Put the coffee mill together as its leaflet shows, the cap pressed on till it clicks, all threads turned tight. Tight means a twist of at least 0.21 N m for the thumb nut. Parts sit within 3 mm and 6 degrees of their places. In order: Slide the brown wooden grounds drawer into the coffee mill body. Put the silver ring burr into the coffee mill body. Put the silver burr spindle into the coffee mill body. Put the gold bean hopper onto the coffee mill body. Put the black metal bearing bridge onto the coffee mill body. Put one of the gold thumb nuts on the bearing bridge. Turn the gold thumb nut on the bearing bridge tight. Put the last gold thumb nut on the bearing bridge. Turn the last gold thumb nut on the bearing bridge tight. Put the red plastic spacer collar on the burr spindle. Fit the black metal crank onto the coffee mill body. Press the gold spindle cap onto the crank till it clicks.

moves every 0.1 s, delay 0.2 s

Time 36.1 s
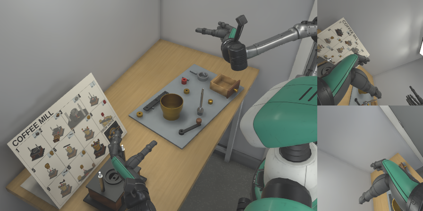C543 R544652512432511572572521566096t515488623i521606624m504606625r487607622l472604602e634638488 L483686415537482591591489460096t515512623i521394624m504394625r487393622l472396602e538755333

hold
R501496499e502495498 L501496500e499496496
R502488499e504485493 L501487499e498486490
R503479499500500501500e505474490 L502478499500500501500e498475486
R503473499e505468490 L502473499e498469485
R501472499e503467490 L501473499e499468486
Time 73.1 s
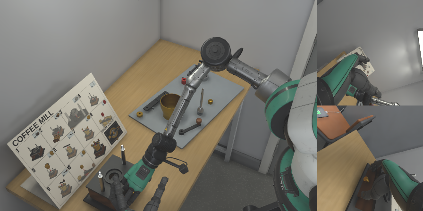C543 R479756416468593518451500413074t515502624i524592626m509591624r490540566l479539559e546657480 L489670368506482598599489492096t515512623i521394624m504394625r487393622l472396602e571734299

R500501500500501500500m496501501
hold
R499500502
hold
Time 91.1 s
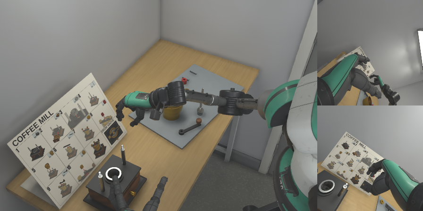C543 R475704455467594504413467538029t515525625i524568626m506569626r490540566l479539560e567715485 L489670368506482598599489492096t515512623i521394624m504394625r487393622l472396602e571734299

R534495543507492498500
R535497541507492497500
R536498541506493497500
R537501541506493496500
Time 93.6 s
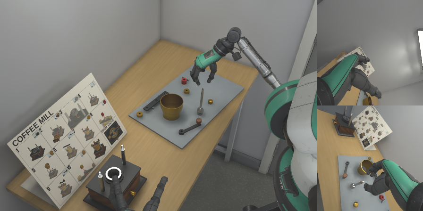C543 R545720523500600499401500484029t515525625i524569626m506569626r490540566l478539560e624718490 L489670368506482598599489492096t515512623i521394624m504394625r487393622l472396602e571734299

R502535501
R501537500
R500536500
R500530500
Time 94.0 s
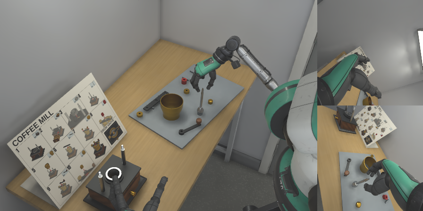C543 R546731523500600500401500483029t515525625i524569626m506569626r490540566l478539560e627722486 L489670368506482598599489492096t515512623i521394624m504394625r487393622l472396602e571734299

R500522500
R501512499
R500504500
hold
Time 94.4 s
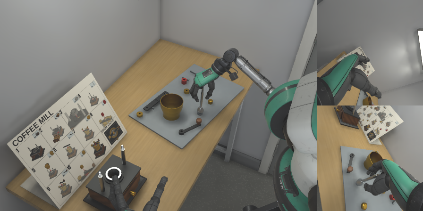C543 R546744523500600500401500483029t515525625i524569626m506569626r490540566l478539560e629725481 L489670368506482598599489492096t515512623i521394624m504394625r487393622l472396602e571734299

Rt500503500i500497500m500497500
Rt500506500i500494500m500494500
hold
Rt500505500i500494500m500494500
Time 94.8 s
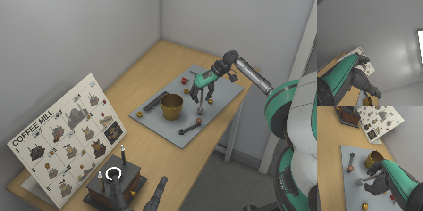C543 R546745523500600500401500483028t515525625i524568626m506569626r490540566l478539560e629725481 L489670368506482598599489492096t515512623i521394624m504394625r487393622l472396602e571734299

Rt500504500i500494500m500494500
Rt500505500i500494500m500494500
Rt500505500i500494500m500494500
Rt500505500i500494500m500494500
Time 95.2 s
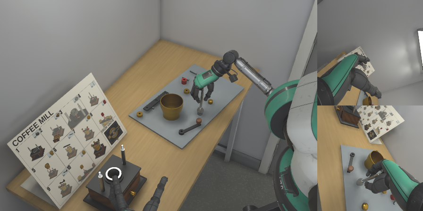C543 R546745523500600500401500483014t515532625i524561626m506561626r490540566l478539560e629725481 L489670368506482598599489492096t515512623i521394624m504394625r487393622l472396602e571734299

Rt500505500i500494500m500494500
Rt500502499i500498499m500498499
Rt500507497i499497498m500497497r500500499l501500499
Rt501512495i498495497m500496496r500500497l501500497
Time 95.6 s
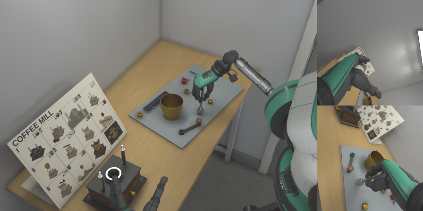C543 R546745523500600500401500483004t515536625i524555626m506554626r490540566l478539560e629725481 L489670368506482598599489492096t515512623i521394624m504394625r487393622l472396602e571734299

Rt501514495i498494497m499495497
Rt501512496r500500497l501500497
Rr500500497l501500497
R500496499m500494498r500500497
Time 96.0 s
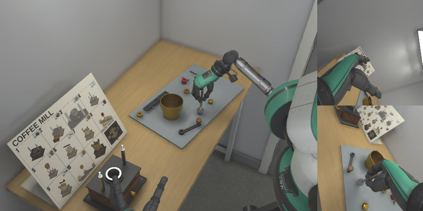C543 R546745523500600500401500483001t515538624i524554625m506554625r490540564l479539558e629725481 L489670368506482598599489492096t515512623i521394624m504394625r487393622l472396602e571734299

R500492500r500500497l500500498
R500487500r500500497l500500498
R500483500
R500481500r500501497l500501498
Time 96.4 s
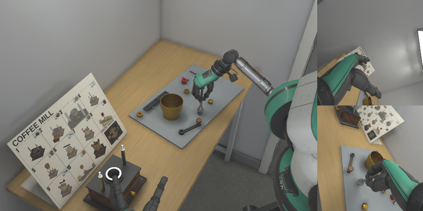C543 R546744523500600500401500483000t515539624i524554625m506554625r491540561l479539555e629725481 L489670368506482598599489492096t515512623i521394624m504394625r487393622l472396602e571734299

R500482500
R500488500
Rr499501499l500501499
hold
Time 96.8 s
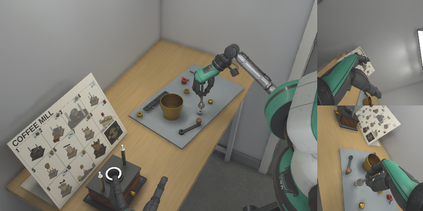C543 R546737523500600500401500483000t515539624i524554625m506554625r491541557l479540552e628723484 L489670368506482598599489492096t515512623i521394624m504394625r487393622l472396602e571734299

hold
R497487499r500501499l500501499
R492473497
R481464493500500501500
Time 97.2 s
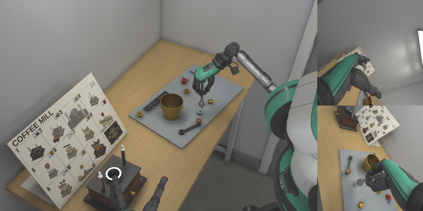C543 R546736523500600500401500483000t515539624i524554625m506554625r490542557l479541551e628723484 L489670368506482598599489492096t515512623i521394624m504394625r487393622l472396602e571734299

R470462490500499501500
R461464486
R458468484
R456472481500499501500
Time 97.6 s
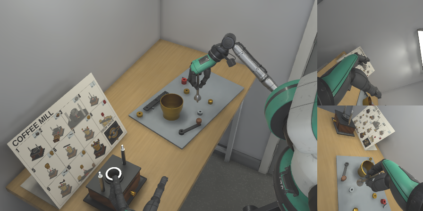C543 R539723521499600500402500482000t515539624i524554625m506554625r490542556l478541551e622719491 L489670368506482598599489492096t515512623i521394624m504394625r487393622l472396602e571734299

R456473479
R456475477e477468520
R456477475e478463519
R456479473500499502500
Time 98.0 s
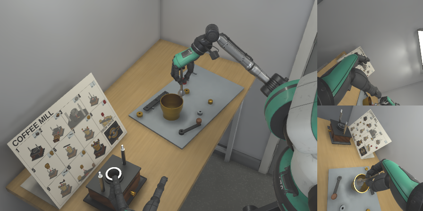C543 R521711513500600500402500481000t515539624i524554625m506554625r490542556l478542551e611708500 L489670368505482598599489492096t515512623i521394624m504394625r487393622l472396602e571734299

R456479471
R457480469500499502500
R458481467500499502500
R460482465
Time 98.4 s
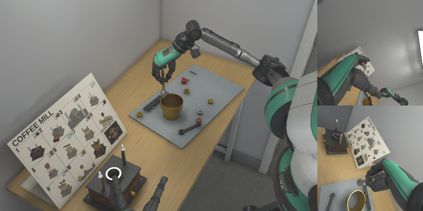C543 R502702502499600501402499480000t515539624i524554625m506554625r490542556l478542550e601691508 L489670368505482598599489492096t515512623i521394624m504394625r487393622l472396602e571734299

R462483464e477422489
R463485461500500502500e470441482
R464487457499499503500e467456479
R466488455
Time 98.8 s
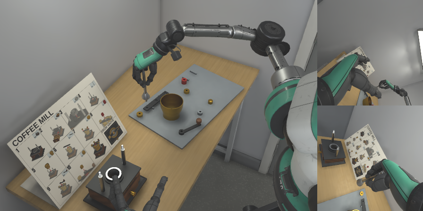C543 R486695489499600501402499479000t515539624i524554625m506554625r490542556l478542550e592657507 L489670368506482598599489492096t515512623i521394624m504394625r487393622l472396602e571734299

R468490453499499502500
R472493451
R476496449500498502500
R480500447
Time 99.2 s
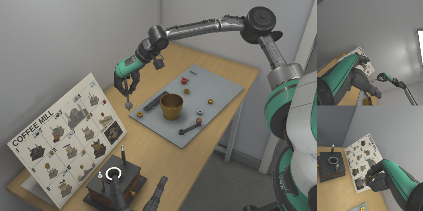C543 R472691471498600501402498479000t515539624i524554625m506554625r490542556l478542550e578640497 L489670368506482598599489492096t515512623i521394624m504394625r487393622l472396602e571734299

R483504446
R488511447e475496479
R492518450499499501500e476508487
R497528456e479516494
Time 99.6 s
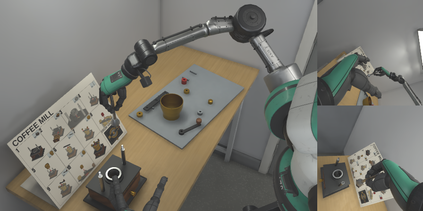C543 R463691449496600502403497477000t515539624i524554625m506554625r490542556l478542550e566633486 L489670368505482598599489492096t515512623i521394624m504394625r487393622l472396602e571734299

R500536463500499501500e479520496
R502543473500499501500e483517496
R502545483e485513494
R502542492500499501500
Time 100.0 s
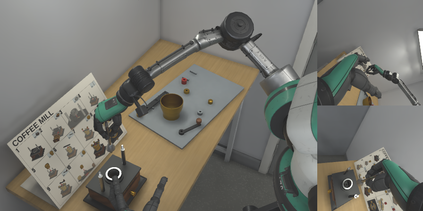C543 R461702431496600502403496476000t515539624i524554625m506554625r490542556l478542550e557638482 L489670368506482598599489492096t515512623i521394624m504394625r487393622l472396602e571734299

R501533497
R500526500
R500518500
R500509500
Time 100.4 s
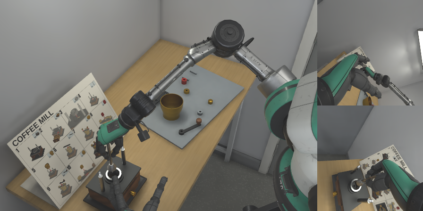C543 R462719426495600502403495475000t515539624i524554625m506554625r490542556l478542550e552643480 L489670368506482598599489492096t515512623i521394624m504394625r487393622l472396602e571734299

hold
hold
hold
R501499501500498500500
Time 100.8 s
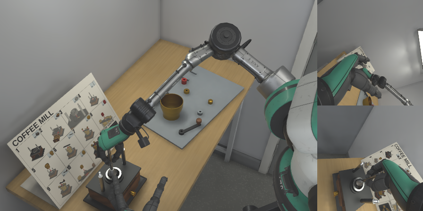C543 R462724426495600501403495475000t515539624i524554625m506554625r490542556l478542550e550644479 L488670368506482598599489492096t515512623i521394624m504394625r487393622l472396602e571734299

R501500502500494501500
R501500502500490501500
R502500502500489501500
R501500502500490500500
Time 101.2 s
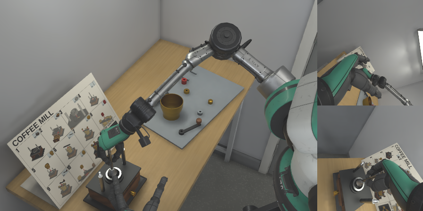C543 R462724426494600501404495471000t515539624i524554625m506554625r490542556l478542550e551645480 L489670368506482598599489492096t515512623i521394624m504394625r487393622l472396602e571734299

R501501501499492500500
R501502501499494501500
R501504501
R501504500
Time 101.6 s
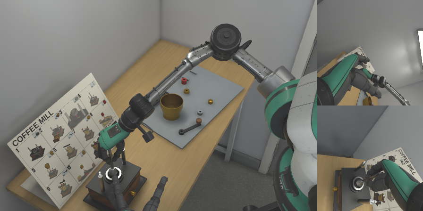C543 R462725427494600500410494458000t515539624i524554625m506553625r490542556l478542550e552648483 L489670368506482598599489492096t515512623i521394624m504394625r487393622l472396602e571734299

R500504500
R500504500
R500504500
R501503500
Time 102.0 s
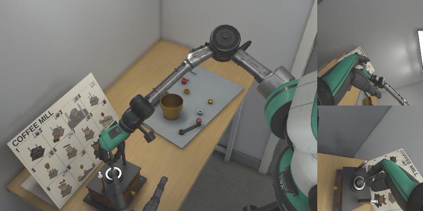C543 R462727427493600500411493455000t515539624i524554625m506554625r490542556l478542550e552649483 L489670368506482598599489492096t515512623i521394624m504394625r487393622l472396602e571734299

R501502500
R500501500
R500501500
R500502500
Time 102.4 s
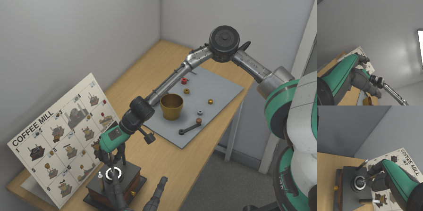C543 R462728427493600499411493456000t515539624i524554625m506554625r490542556l478542550e551649483 L489670368506482598599489492096t515512623i521394624m504394625r487393622l472396602e571734299

R501503500
R501504500
R501504499
R500503499
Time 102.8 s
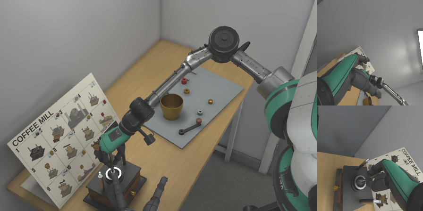C543 R462730427493600500411493456000t515539624i524554625m506554625r490542556l478542550e551650483 L489670368506482598599489492096t515512623i521394624m504394625r487393622l472396602e571734299

R500501500
hold
R500499500
hold
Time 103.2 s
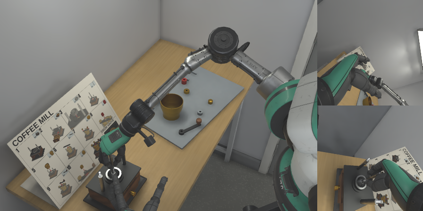C543 R462731427493600499411493456000t515539624i524554625m506553625r490542556l478542550e550650483 L489670368506482598599489492096t515512623i521394624m504394625r487393622l472396602e571734299

hold
hold
hold
hold
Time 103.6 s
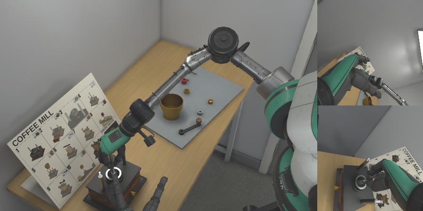C543 R462731427493600500411493456000t515539624i524554625m506553625r490542556l478542550e550650483 L489670368506482598599489492096t515512623i521394624m504394625r487393622l472396602e571734299

R501499500
R501500499i499494498m500495497r500501500
Rt501506498i499498499m500499498r500500502l500499501
Rt500497500i500505500m500506499r500499506l500499503
Rt500491500i501509500m500510500r500497506l501497506
Rt499490501i500509500m501510501r500498507l501498507
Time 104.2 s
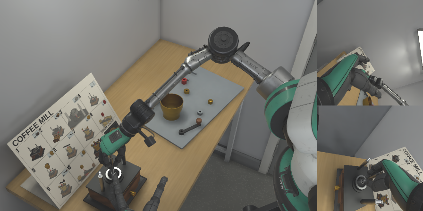C543 R462731426493600500411493456001t515539624i524555625m506554625r490542557l478541551e550650482 L489670368506482598599489492096t515512623i521394624m504394625r487393622l472396602e571734299

hold
Rm500502500r500501503
Rr500500502l500500501
R501498500t500498500i500502500m500502500l500500501
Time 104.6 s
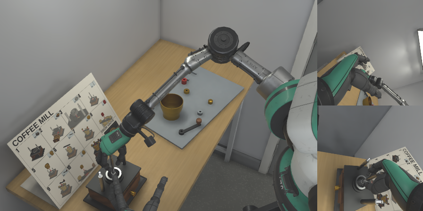C543 R462731426493600500411493456021t515529624i524564625m507565625r490540565l479539558e550650482 L489670368506482598599489492096t515512623i521394624m504394625r487393622l472396602e571734299

R501494500t500493500i500507500m500507500
R501487500t500488500i500513500m500513500
R502479500t500484500i500516500m500516500
R502472500t501482500i500517500m500517500
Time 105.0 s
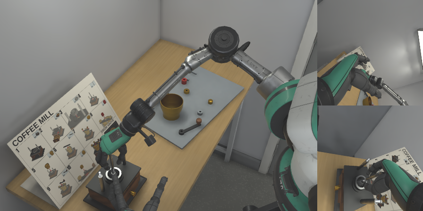C543 R463730426493600500411493456029t515525625i524569625m506569625r490540566l479539559e551650483 L489670368506482598599489492096t515512623i521394624m504394625r487393622l472396602e571734299

R502468500t500481500i500517500m500517500
R504467501t500481500i500516500m500518500
R507465505500501504500t500483498i500517499m500518500
R510465512500502510500t500488498i500512499m500513500
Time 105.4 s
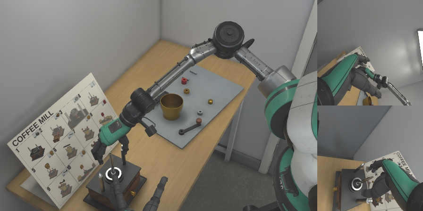C543 R463718426493600500411493456073t515503625i524591625m506591625r490540566l479539559e554646484 L489670368506482598599489492096t515512623i521394624m504394625r487393622l472396602e571734299

R518473527501503514500i500507499
R525484540501503515500
R528494547501504512500e550528539
R527501549502504507500e549537535
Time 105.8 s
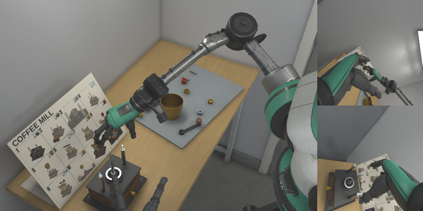C543 R468705434478597501411480458096t515488623i524606624m506606626r490540566l479539559e564643491 L488670368506482598599489492096t515512623i521394624m504394625r487393622l472396602e571734299

R526505550503504503500
R526507550504505501500
R527509550504505500500
R527511550504505499500
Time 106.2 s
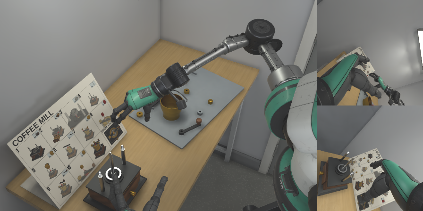C543 R479705454467594504412471463096t515487623i524606624m506606626r490540566l479539559e585657506 L489670368506482598599489492096t515512623i521394624m504394625r487393622l472396602e571734299

R526513550503504498500e537562499
R526514550503504497500
R526514550503505497500
R526514550503505497500
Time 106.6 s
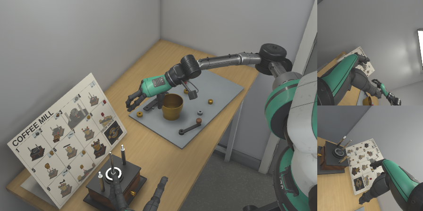C543 R489709475468594510410472467096t515488623i524606624m506606626r490540566l479539559e602682509 L489670368506482598599489492096t515512623i521394624m504394625r487393622l472396602e571734299

R526516550503505496500
R525518550503505496500e522519489
R524519549501505495500e519512491
R524521549499504493500e514507494
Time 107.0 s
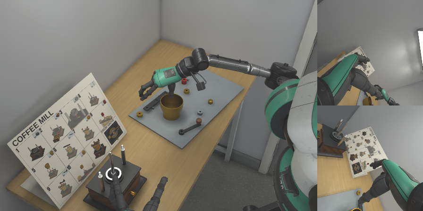C543 R500715495472595516407477473096t515488623i524606624m506606626r490540566l479539559e614699504 L489670368506482598599489492096t515512623i521394624m504394625r487393622l472396602e571734299

R522522546496504490500
R519525542493504487500
R514524533490504486500
R509524523490503487500
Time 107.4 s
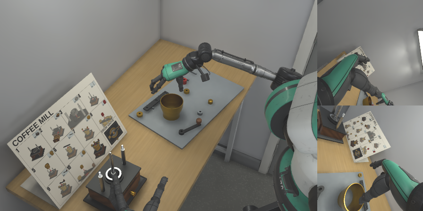C543 R509724514483598513403486479096t515488623i524606624m506606626r490540566l479539559e620703501 L489670368506482598599489492096t515512623i521394624m504394625r487393622l472396602e571734299

R504521512493502491500
R501517505496501495500
R500509501
R500503500499500499500
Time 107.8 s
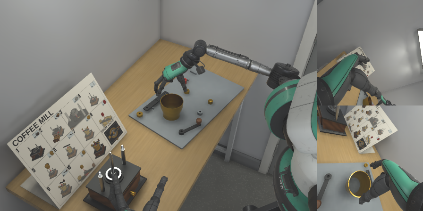C543 R513734522499600502401499483096t515488623i524606624m506606626r490540566l479539559e616699504 L489670368506482598599489492096t515512623i521394624m504394625r487393622l472396602e571734299

hold
hold
R501508499
R502516498500500501500
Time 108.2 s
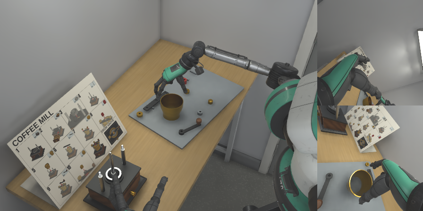C543 R513735522501600500401501483096t515488623i524606624m506606626r490540566l479539559e615699504 L489670368506482598599489492096t515512623i521394624m504394625r487393622l472396602e571734299

R503523498
R502524499e505504497
R501521500
R501515500
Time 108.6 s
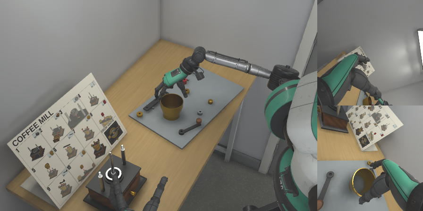C543 R514743522500600500401500483096t515488623i524606624m506606626r490540566l479539559e616701503 L489670368506482598599489492096t515512623i521394624m504394625r487393622l472396602e571734299

R501508500
R500503500501501500500
hold
R500500500500500500500t500503501i500497501m500497500
